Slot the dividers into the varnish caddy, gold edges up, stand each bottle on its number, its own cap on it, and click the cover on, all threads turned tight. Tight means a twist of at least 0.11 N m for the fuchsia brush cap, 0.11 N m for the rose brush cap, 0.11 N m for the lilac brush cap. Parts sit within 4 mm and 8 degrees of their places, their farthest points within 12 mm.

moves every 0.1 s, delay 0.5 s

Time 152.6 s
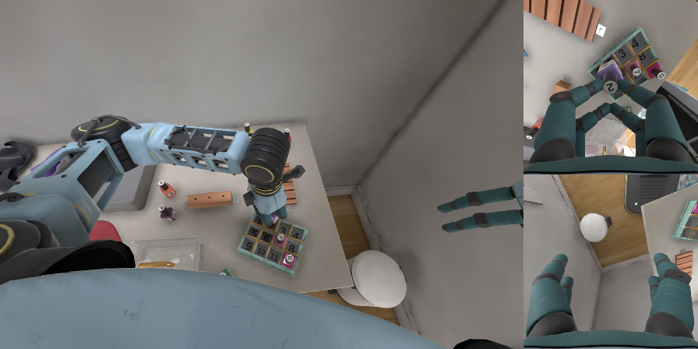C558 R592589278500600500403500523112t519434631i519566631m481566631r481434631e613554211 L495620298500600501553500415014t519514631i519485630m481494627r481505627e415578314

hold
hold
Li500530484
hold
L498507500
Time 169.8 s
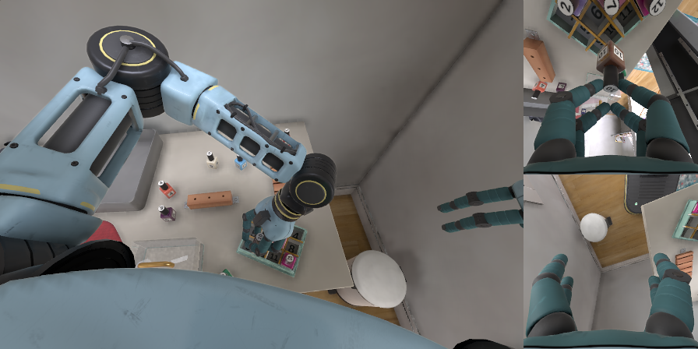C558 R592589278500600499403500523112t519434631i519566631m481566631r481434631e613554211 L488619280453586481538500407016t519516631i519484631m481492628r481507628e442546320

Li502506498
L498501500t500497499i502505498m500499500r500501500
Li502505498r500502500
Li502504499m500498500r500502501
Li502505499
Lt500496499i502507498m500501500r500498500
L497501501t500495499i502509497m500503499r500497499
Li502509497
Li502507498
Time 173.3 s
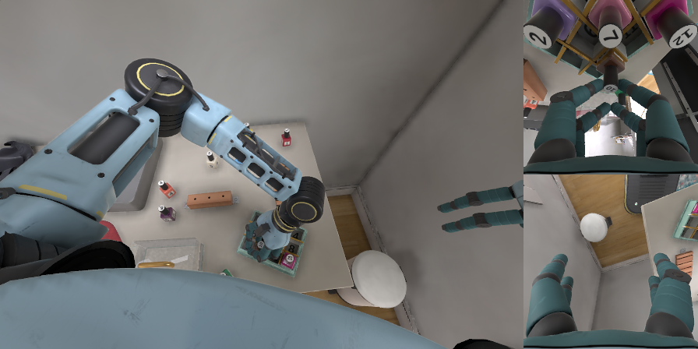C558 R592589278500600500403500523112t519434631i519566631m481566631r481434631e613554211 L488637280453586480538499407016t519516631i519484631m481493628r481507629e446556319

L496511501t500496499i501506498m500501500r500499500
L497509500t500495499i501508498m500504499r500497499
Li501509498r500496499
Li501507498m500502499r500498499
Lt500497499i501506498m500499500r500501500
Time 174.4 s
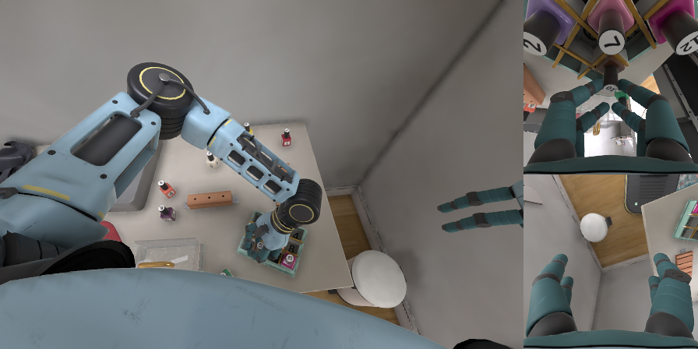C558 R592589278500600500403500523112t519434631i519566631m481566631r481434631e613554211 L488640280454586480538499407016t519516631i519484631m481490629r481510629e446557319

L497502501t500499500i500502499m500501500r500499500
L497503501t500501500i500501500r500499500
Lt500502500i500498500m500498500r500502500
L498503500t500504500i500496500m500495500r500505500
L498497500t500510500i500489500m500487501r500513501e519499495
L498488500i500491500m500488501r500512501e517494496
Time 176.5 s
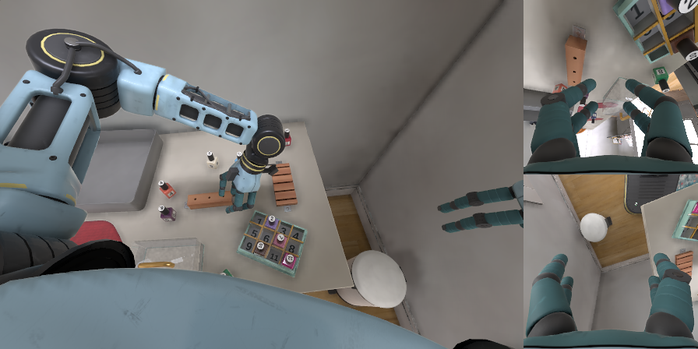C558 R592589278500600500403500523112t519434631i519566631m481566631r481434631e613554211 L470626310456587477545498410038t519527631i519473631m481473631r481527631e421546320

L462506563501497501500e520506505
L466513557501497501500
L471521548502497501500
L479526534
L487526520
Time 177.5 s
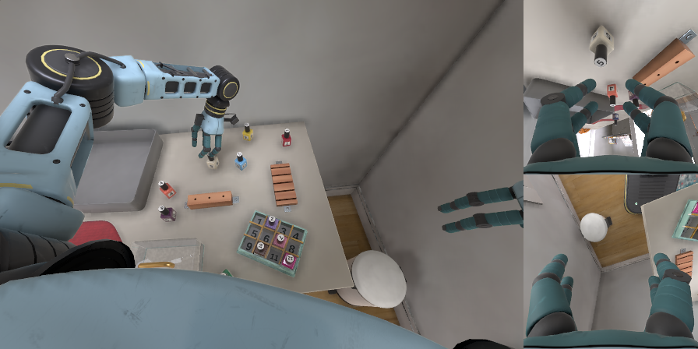C559 R592589278500600500403500523112t519434631i519566631m481566631r481434631e613554210 L444631356458586472554499416038t519527631i519473631m481473631r481527631e417552319

hold
hold
hold
hold
hold
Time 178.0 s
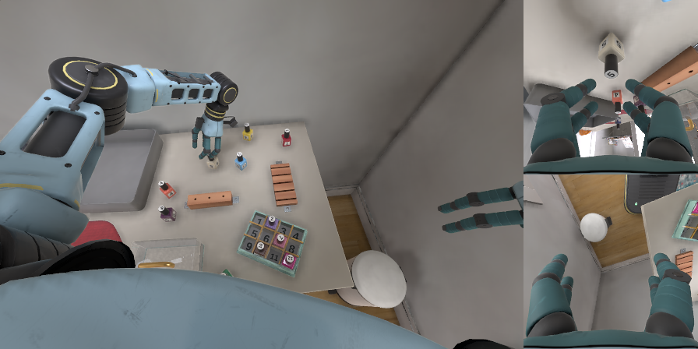C558 R592589278500600500403500523112t519434631i519566631m481566631r481434631e613554211 L442636359458586473554500416038t519527631i519473631m481473631r481527631e419555320

L500500499
hold
hold
L499501499
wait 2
L499511499t500488500i500512500m500511500r500489500
L499520499t500495499i500507499m500506499r500494499
L499521499t500496500i500505500m500504500r500496500
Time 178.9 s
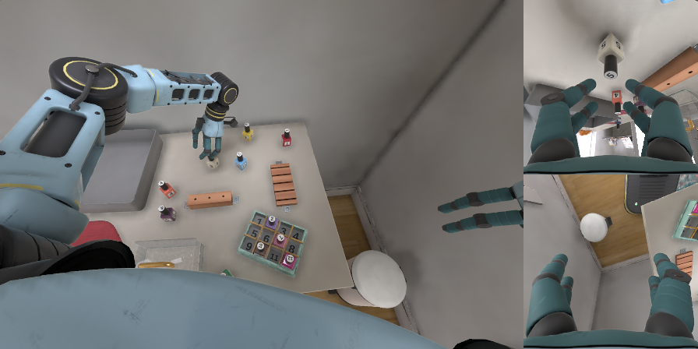C558 R592589278500600500403500523112t519434631i519566631m481566631r481434631e613554211 L443636359457586473554500416038t519527631i519473631m481473631r481527631e419555320

L499516500t500495500i500506500m500505500r500495500
Lt500495500i500505500
Lt500495500r500495500
Lt500495498i500507497m500506498r500493498
Lt500490496i500515494m500513495r500486495
Lt500488495i500519492m500516493r500484493
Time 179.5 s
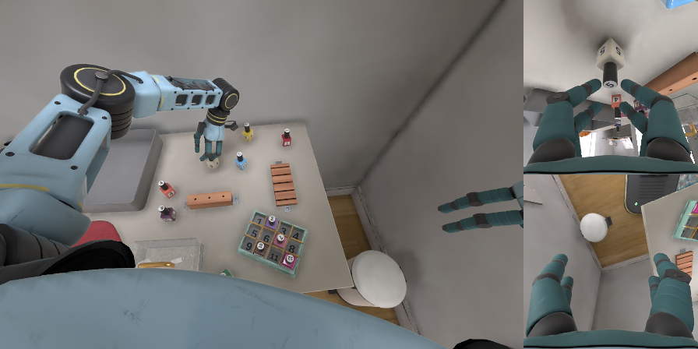C558 R592589278500600500403500523112t519434631i519566631m481566631r481434631e613554211 L443641358457586473554500416025t519521631i519480631m481479631r481520631e421558320

Lt500491496i500516493m500510495r500490495
L498500499t500491497i500515494m500504498r500496498
L498497499t500492498i500513496m500501500r500499500
L499489499t500492498i500512496
L501480497r500499500
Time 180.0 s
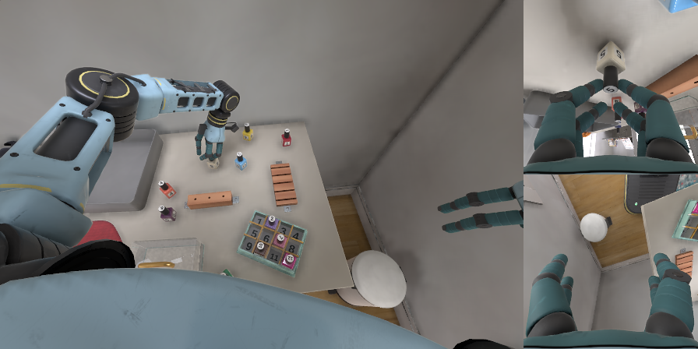C558 R592589278500600500403500523112t519434631i519566631m481566631r481434631e613554211 L443642359458586473554500416015t519515631i519484631m481490629r481509629e422559320

L507471487500501500500t500494498i500510496m500500501r500501500e499475501
Re497509491 L513466474500502500500t500496498i500508497m500497501r500503501e496470501
L522466459499503500500t500497499i500506498m500496502r500504502e497471500
L528469448499504500500i500505499m500495502r500505502e499473499
L533474441499504500500m500497501r500503501e506477500
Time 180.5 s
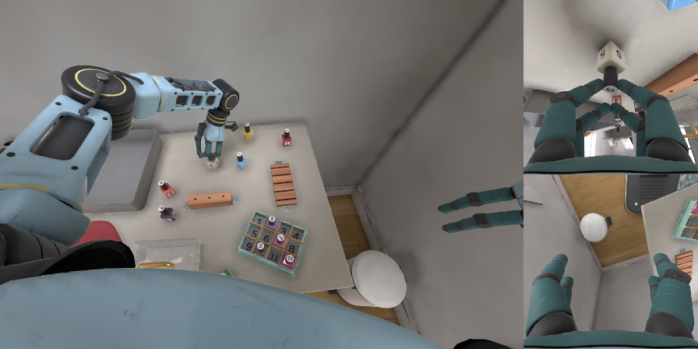C558 R592589278500600499403500523112t519434631i519566631m481566631r481434631e613554211 L443640358458587473554500416015t519515631i519484631m481493628r481507628e421559319

L535478437499504500500i500506498m500499500
L536480435499504500500
L536481434499504500500
L536482434499504500500i500507498r500499500
L536482434499504500500t500495499i500508498m500501500
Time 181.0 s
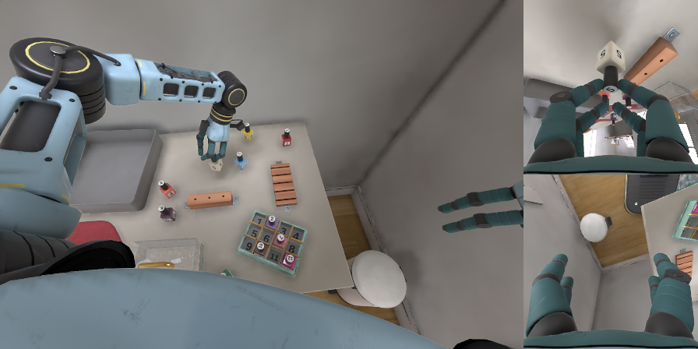C558 R592589278500600499403500523112t519434631i519566631m481566631r481434631e614554211 L451627346457587475550501414016t519516631i519483631m481489630r481511630e415549319

L536484434499504500500i500508497r500498499e548490505
L536487435499504500500
L533494440499504500500t500496499i500506498m500499500r500501500
L528502447499504500500t500497499i500505499m500498501r500502501
L519510461t500498499i500504499m500497501r500503501
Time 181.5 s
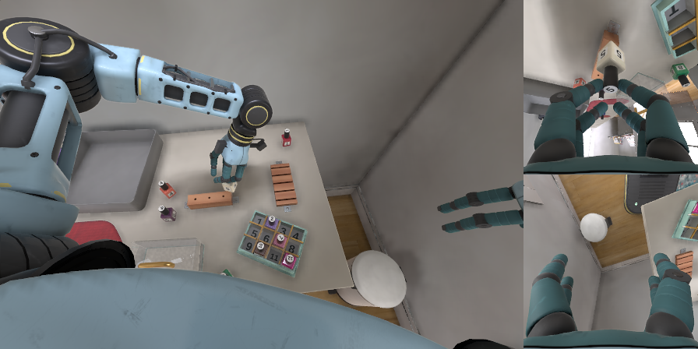C558 R592590278500600499403500523112t519434631i519566631m481566631r481434631e613554211 L466619321455587479545501411016t519516631i519483631m481488629r481511630e416543319

L511515475i500504499m500497501r500503501
L504513488i500504499r500503501
hold
L499504498t500496499i500506498m500501500r500499500
Li500508498m500503499r500497499
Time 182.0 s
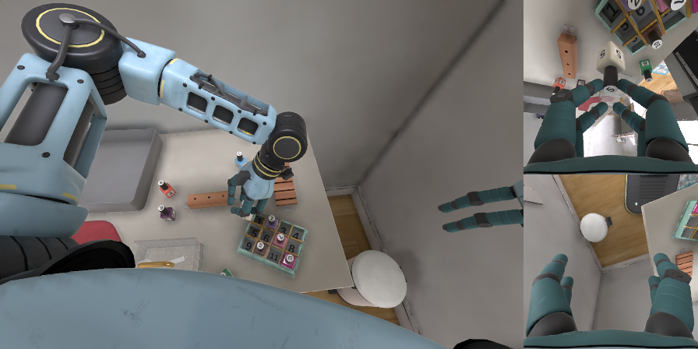C558 R592589278500600499403500523112t519434631i519566631m481566631r481434631e613554211 L480615298454587481539501408016t519516631i519483631m481488630r481511629e428540320

Lt500495498i500508497
Lt500496499
Lt500497499i500506498m500499500r500501500
L497501501500501500500i500505498
hold
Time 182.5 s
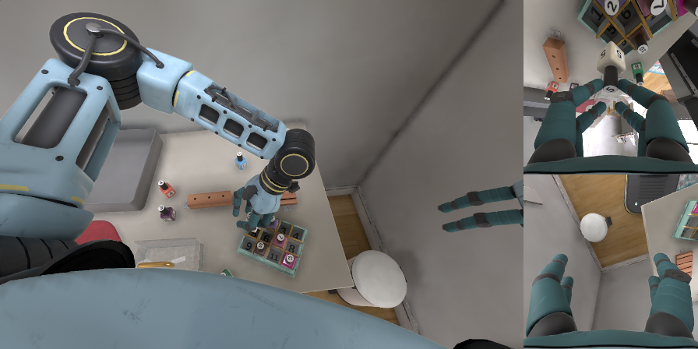C558 R592589278500600499403500523112t519434631i519566631m481566631r481434631e613554211 L482619293454587481538500408017t519516631i519483632m481486630r481513630e433542320

hold
L498501500t500496499i500507498m500501500r500498500
Lt500495498i500508497m500503499r500497499
L498503500t500494498i500509497r500496499
L498512500t500495498i500508497r500498499
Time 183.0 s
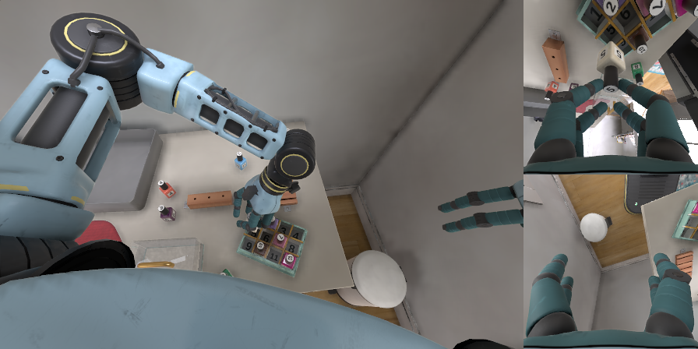C558 R592589278500600500403500523112t519434631i519566631m481566631r481434631e613554211 L482619293454587481538500408016t519516631i519484631m481487630r481512630e433542320

L498522500i500507498
L498529500501501501500t500496499m500499500r500501500
L498531500
L498530500
L498528500
L498526500500500499500
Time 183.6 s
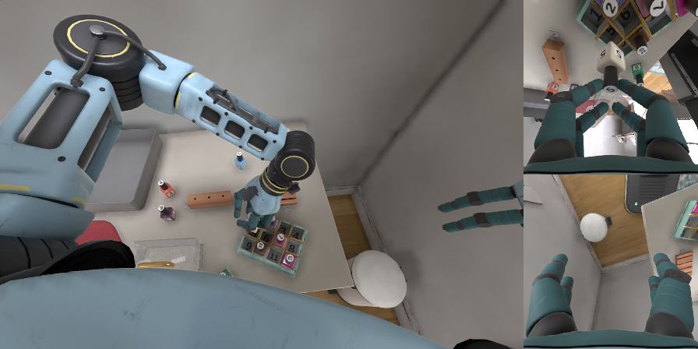C558 R592589278500600500403500523112t519434631i519566631m481566631r481434631e613554211 L482621293454587481538500407016t519516631i519484631m481490629r481509629e434543320

L498523500
L498516500
L498509500
hold
hold
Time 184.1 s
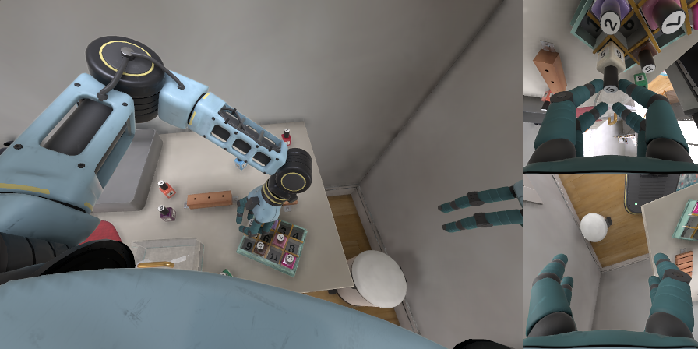C558 R592589278500600500403500523112t519434631i519566631m481566631r481434631e613554211 L483632293452586482537501407016t519516631i519484631m481489629r481510629e437549321

hold
hold
hold
L497501501
hold
hold
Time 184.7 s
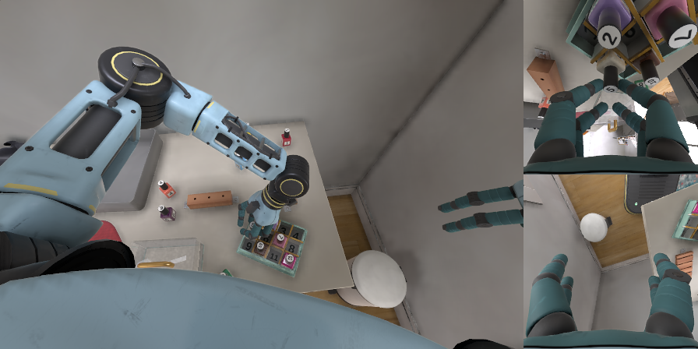C558 R592589278500600500403500523112t519434631i519566631m481566631r481434631e613554211 L483637293453586481537500407016t519516631i519484631m481489629r481510629e439552321

hold
L497506500
L497511500501501501500e524506496
L497511500e525505496
L498508501
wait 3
L497502500t500497499i500505498
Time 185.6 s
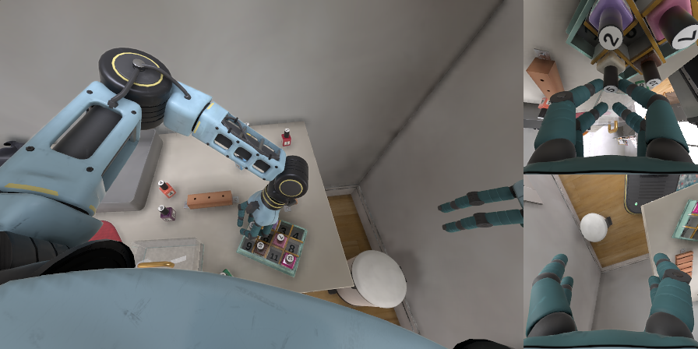C558 R592589278500600500403500523112t519434631i519566631m481566631r481434631e613554211 L482638293453586482537500407016t519516631i519484631m481489629r481510629e439553321

L498503500t500499500i500502500
Lt500501500i500499500m500499500r500501500
L498500500t500503500i500497500m500496500r500504500
L498493500t500505499i500495499m500494500r500506500
L497483501t500511499i500489499m500488501r500513501
L495473509500501500500t500508500i500492500m500489502r500512502
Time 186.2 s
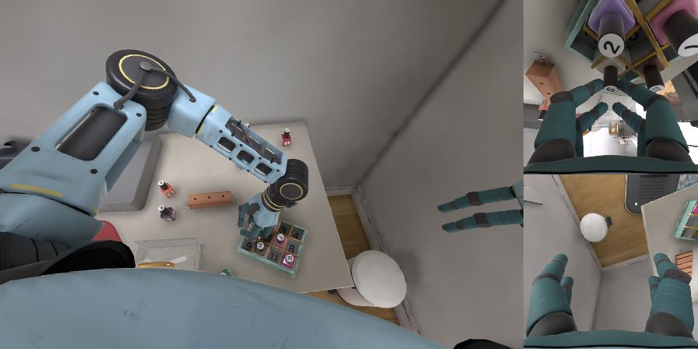C558 R592589278500600500403500523112t519434631i519566631m481566631r481434631e613554211 L482640293452586482536501407016t519516631i519484631m481489629r481510629e440553320

L493467521500503500500m500491501r500510501
L489470538500505500500m500494501r500506501
L487477552500507500500
L485486562500508500500
L484492567500508500500e506492499
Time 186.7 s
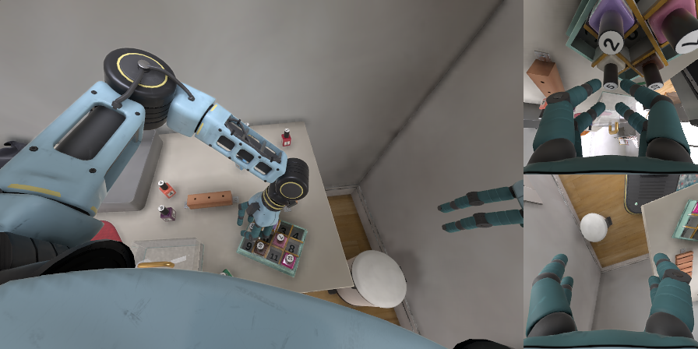C558 R592589278500600499403500523112t519434631i519566631m481566631r481434631e613554211 L482638293452586483536501407027t519522631i519478631m481483629r481516629e440552320

L483496569500508500500
L483498570500508500500
L483499570501509500500
L483500570501509500500
L483504569501509500500
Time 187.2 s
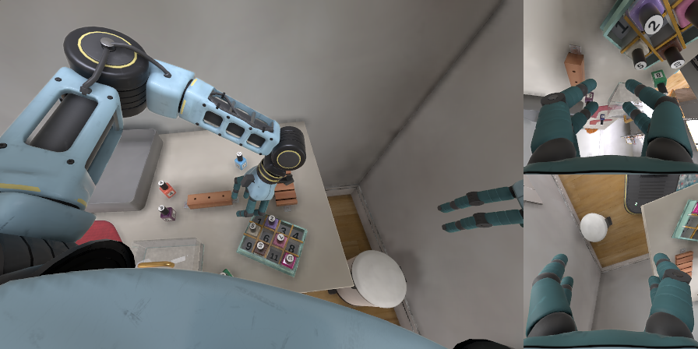C558 R592589278500600500403500523112t519434631i519566631m481566631r481434631e613554211 L479627308452586485530501405037t519527631i519473631m481474631r481526631e432546321

L483508567501508500500e528513500
L485517558501508500500e532516499
L488524546501507500500
L492526529
L495524515501504499500
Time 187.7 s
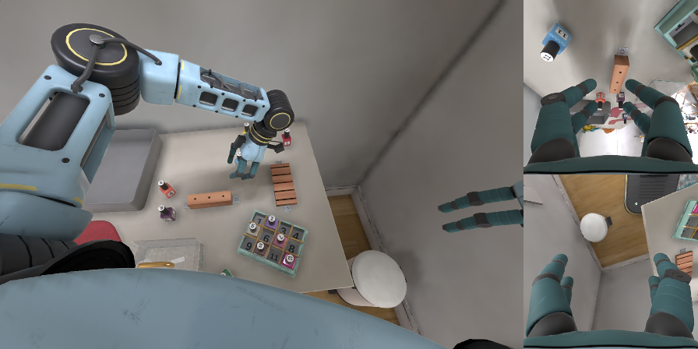C558 R592589278500600500403500523112t519434631i519566631m481566631r481434631e613554211 L474626336451586490520500402037t519527631i519473631m481473631r481526631e430546321

L497517506
hold
hold
L498502499501500500500
hold
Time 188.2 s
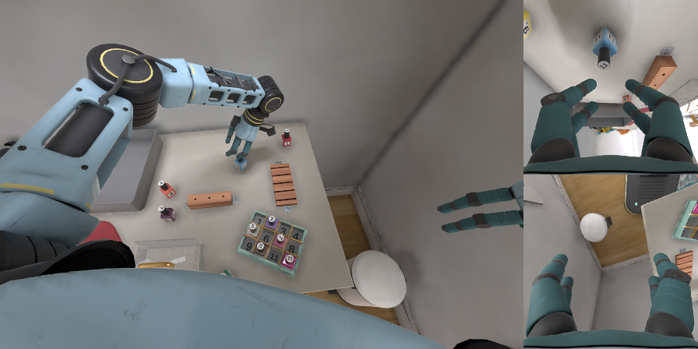C558 R592590278500600500403500523112t519434631i519566631m481566631r481434631e613554210 L469632358450586494511499401037t519527631i519473631m481473631r481526631e436552321

hold
hold
L498501499
hold
L498501498
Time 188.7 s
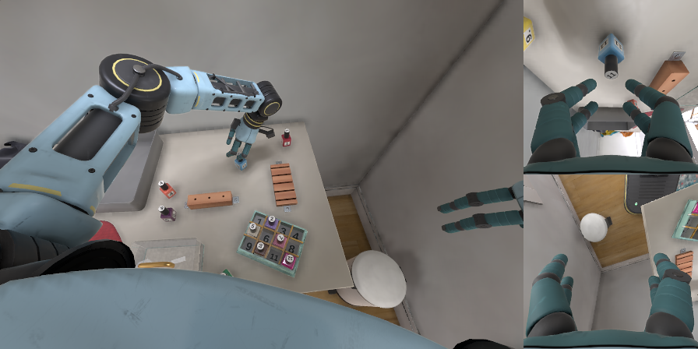C558 R592590278500600500403500523112t519434631i519566631m481566631r481434631e613554211 L468636359450587495509500400037t519527631i519473631m481473631r481526631e437555321

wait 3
L498511499t500488500i500512500m500511500r500489500
L498520498t500496499i500506499m500505499r500495499
L498520498500501500500t500496500i500504500m500504500r500497500
L498515499t500495500i500505500m500505500r500496500
Lt500496500m500504500
Lt500495500i500505500m500504500
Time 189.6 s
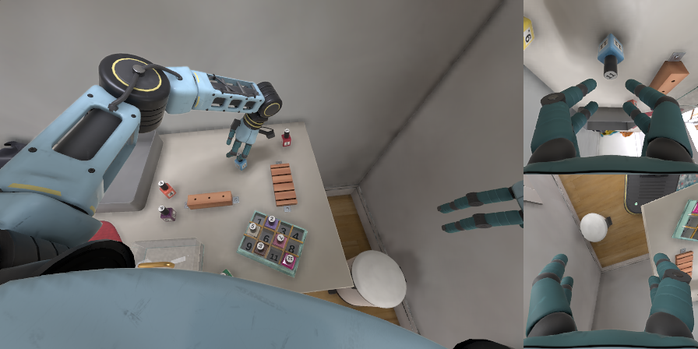C558 R592590278500600500403500523112t519434631i519566631m481566631r481434631e613554211 L468636359450587496509500400037t519527631i519473631m481473631r481526631e436555320

Lt500498500i500503499
Lt500493498i500511496m500510497r500491497
Lt500488495i500519492m500517493r500483493
Lt500486494i500521490m500519491r500481491
L498500499i500521491m500513494r500487494
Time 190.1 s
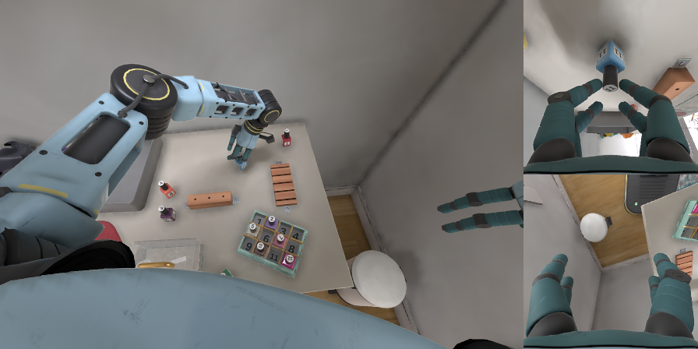C558 R592590278500600500403500523112t519434631i519566631m481566631r481434631e613554211 L468642359450587496508500400019t519517631i519482631m481482631r481519631e438559320

L498497498t500488496i500518493m500506498r500494498
L498489498500499500500t500490497i500516494m500504499r500496499
L499480496i500515494m500503499r500497499
L503471486500497500500t500492497i500514495m500501499r500499499e508480501
L508466472500496500500t500494498i500511497m500499501r500501501e504474501
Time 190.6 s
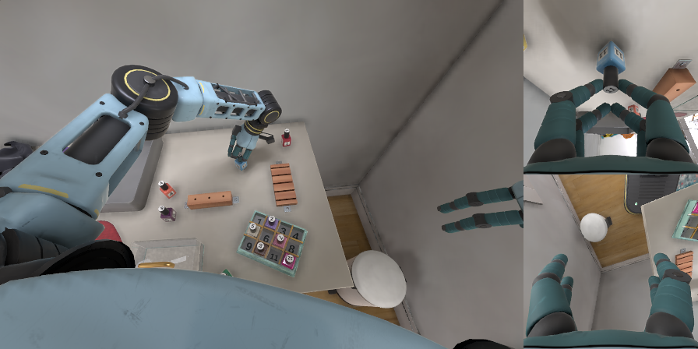C558 R592590278500600500403500523112t519434631i519566631m481566631r481434631e613554211 L468642359450587496508500400015t519515630i519484631m481494627r481506627e438559320

L513467456500495500500t500495498i500508497m500497501r500503501e505474500
L517471443500494500500t500496499i500507498m500496502r500504502e507476499
L519476435500493500500t500497499i500506498m500496501r500504501
L521479431499492501500m500496501r500504501
L521482429499492501500
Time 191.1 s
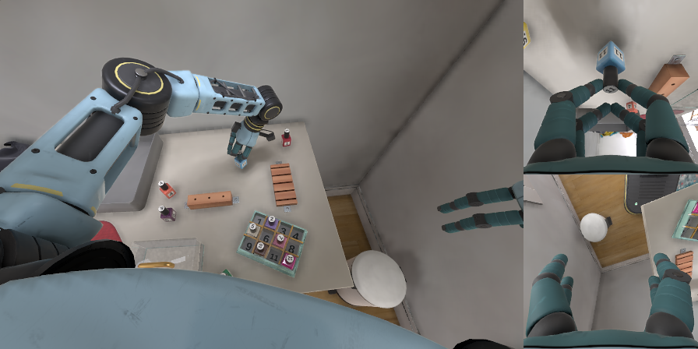C559 R592590277500600499403500523112t519434631i519566631m481566631r481434631e613554211 L469637358450587495509500400015t519515631i519484631m481494627r481507627e436555320

L521484429499492500500t500495498i500508497m500501500r500499500
L521484429499492500500t500493498i500511496m500504499r500496499e531494497
L521484428499492500500t500492497i500513495m500506498r500494498e536494496
L521484428499492500500e539494495
L521485428499493501500t500493498i500511496m500502499r500498499e545496493
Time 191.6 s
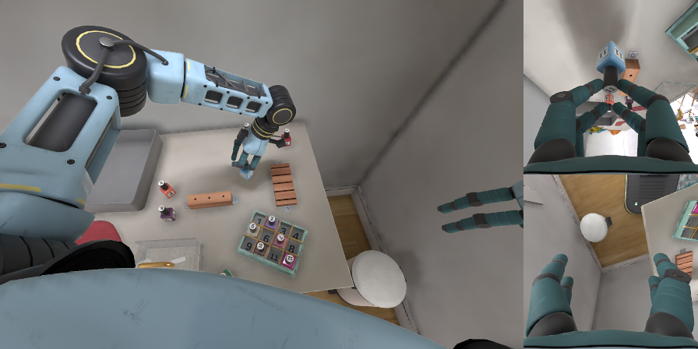C558 R592590278500600499403500523112t519434631i519566631m481566631r481434631e613554211 L476626337451587492517501401016t519516631i519483631m481489629r481511629e432546321

L522486428499493500500t500495499i500509497m500499501r500501501
L521489429499493500500i500508497m500497501r500503501
L520496434499493500500t500496499i500507498m500496501r500504501
L516504442499493500500t500497499i500506498m500496501r500504501
L511512458i500505499m500496501r500504501
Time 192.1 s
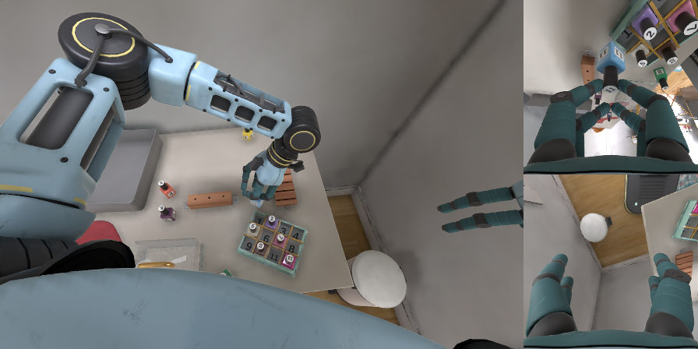C558 R592589278500600499403500523112t519434631i519566631m481566631r481434631e613554211 L486619309452587488526501404015t519515631i519484631m481493628r481508628e436542320

L506515474499496500500i500504499m500497501r500503501
L502513487t500496498i500507498m500500501r500500501
Lt500495498i500509497m500502499r500498499
Li500510497m500504499r500496499
Lt500494498i500511496r500496498
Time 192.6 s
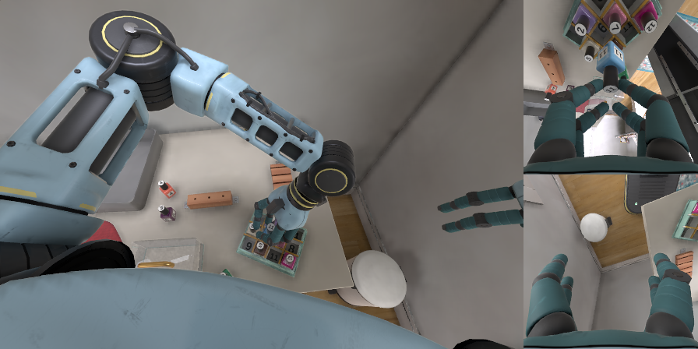C558 R592589278500600499403500523112t519434631i519566631m481566631r481434631e613554211 L495615283453587483535501406016t519516631i519484631m481490629r481511629e448541318

Lt500493498i500511496m500504499r500496499
Lm500502499r500498499
Lt500494498i500510497
Lt500495499i500508498m500498501r500502501
Lt500496499i500507498m500496501r500504501
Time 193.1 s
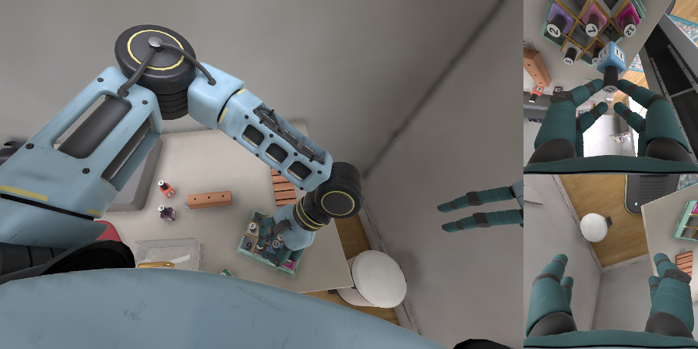C558 R592589278500600499403500523112t519434631i519566631m481566631r481434631e613554211 L497619276453586481538500407016t519516631i519484631m481489629r481511629e452544317

Lt500497499i500506498r500504502
Li500505498m500496501r500504501
Lt500498499m500497501r500503501
Lt500497499m500499501
Lt500495498i500509497m500503499r500497499
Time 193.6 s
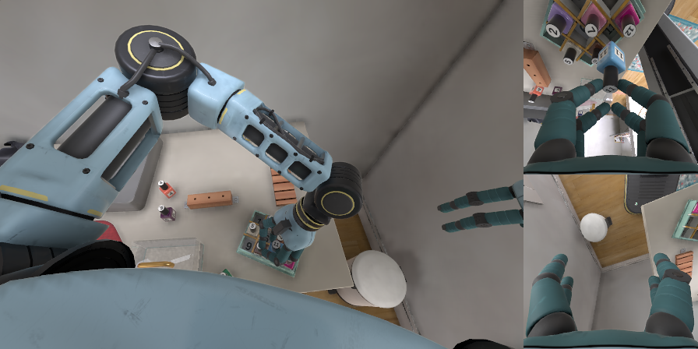C558 R592589278500600499403500523112t519434631i519566631m481566631r481434631e613554211 L497619276453586481538500407016t519516631i519483632m481492628r481509628e452544317

Lt500492498i500512496m500506498r500494498
L498501501m500506498r500493498
hold
Lt500494498i500510496m500501500r500499500
Lt500496498i500508497m500497501r500503501
Lt500497499i500506498m500496502r500505502
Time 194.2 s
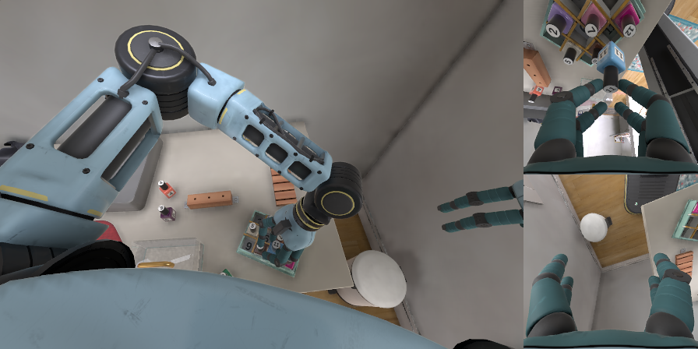C558 R592589278500600500403500523112t519434631i519566631m481566631r481434631e613554211 L497619276453586481538500407016t519516631i519484631m481488630r481513630e452544317

Li500505498m500495501r500505501
Lt500497499m500496501r500505501
L497507500t500498499i500504499m500496501r500504501
L497518500501500500500t500497499i500506498m500499500r500501500
L497527500t500494498i500510497m500504499r500496499
L498531500t500491497i500514495m500508497r500492497
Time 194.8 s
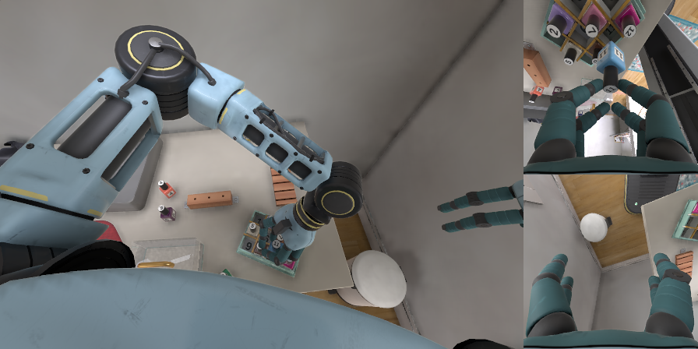C558 R592589278500600499403500523112t519434631i519566631m481566631r481434631e613554211 L497619276453586481538500407016t519516631i519484631m481491629r481509629e452545317

L498531500i500514495m500509497r500491497
L498529500i500513495m500505498r500495498
L498528500t500494498i500510496m500499500r500500501e524514490
L498527500t500495498i500508497m500497501r500503501
L498525500t500496499i500506498m500495502r500505502
